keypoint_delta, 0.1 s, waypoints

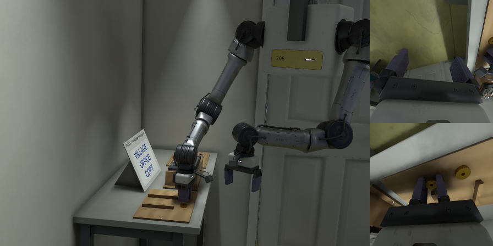R 19 598 1531, 0 100 0, -31 0 -95, 22. L 212 474 1353, 0 100 0, -79 0 62, 94. Base. Camera 612, 1 19 98, 100 -3 0

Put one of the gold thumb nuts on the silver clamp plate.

R499450510493500480511500520 L500499500 B500500500
